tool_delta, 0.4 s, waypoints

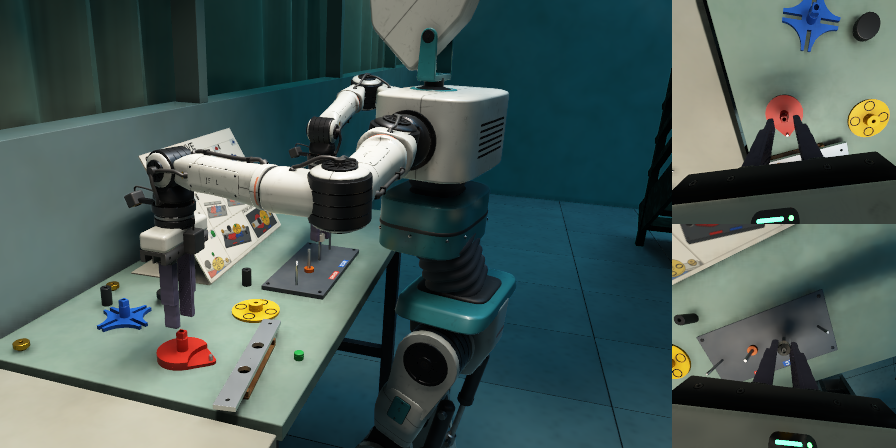R -25 461 1319, 0 100 1, 72 0 70, 22. L -254 458 872, 0 100 0, 30 0 95, 35. Base. Camera 541, 1 31 95, 100 -3 0

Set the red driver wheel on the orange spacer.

R500500549500500500480 L500500528 B500500500
